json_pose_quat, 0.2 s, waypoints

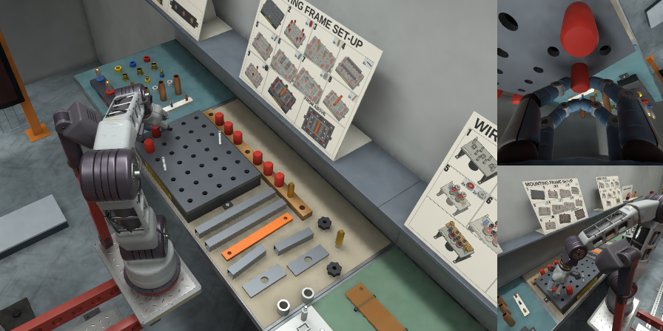R 538 303 96, 38 39 -84, -71 71 1, 23, tips 19 -19 147, 18 20 147, -18 5 142, -18 -6 142. Base. Camera 86 -825 1161, 40 55 -73, 81 -59 0
{"arm": {"position": [0.538, 0.303, 0.096], "rotation": [0.262, -0.364, 0.886, 0.114], "gripper": 0.023, "thumb": [0.019, -0.019, 0.147], "index": [0.018, 0.020, 0.147], "middle": [-0.018, 0.005, 0.142], "ring": [-0.018, -0.006, 0.142]}, "base": [0.000, 0.000, 0.000]}

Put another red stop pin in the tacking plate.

{"arm": {"position": [0.538, 0.303, 0.097], "rotation": [0.261, -0.365, 0.887, 0.114], "gripper": 0.008, "thumb": [0.019, -0.002, 0.140], "index": [0.018, -0.004, 0.137], "middle": [-0.018, -0.007, 0.136], "ring": [-0.018, 0.006, 0.136]}}
